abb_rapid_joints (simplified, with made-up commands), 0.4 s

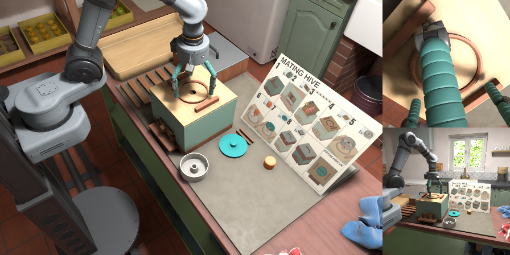R joints -7 31 19 109 -17 61 -132, 518 -118 212, 0 0 -100, 100 4 0, 124. Torso joints 808. Camera 85 -747 942, 35 52 -78, 83 -56 0
MoveAbsJ [-6.8,30.8,19.1,109.3,-16.7,60.5,-132.2], v10, fine, tool0;
g_MoveTo 123.9;
Set_torso [807.6];

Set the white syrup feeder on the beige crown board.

MoveAbsJ [0.8,30.4,12.3,105.1,-20.9,74.1,-140.1], v200, fine, tool0;
g_MoveTo 113.9;
